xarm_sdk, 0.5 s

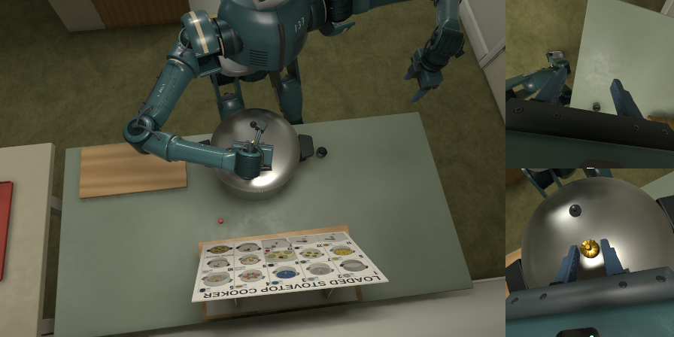R 358 -162 996, -52 29 -80, 47 88 2, 35. L 359 360 1022, 0 0 -100, 97 -24 0, 70. Base. Camera 746 -326 1962, -31 13 -94, 36 93 1
right.set_servo_cartesian([358.2, -161.6, 996.0, 178.7, -36.5, 152.6])
right.set_gripper_position(267)
left.set_servo_cartesian([359.4, 359.7, 1021.9, 179.9, -0.2, 75.9])
left.set_gripper_position(538)
base.move(0.0, 0.0, 0.0)

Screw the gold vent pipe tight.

right.set_servo_cartesian([355.7, -159.9, 996.2, 170.4, -16.5, 182.0])
left.set_servo_cartesian([359.3, 359.5, 1022.0, 179.8, -0.2, 75.8])
base.move(-0.1, -0.2, 0.0)
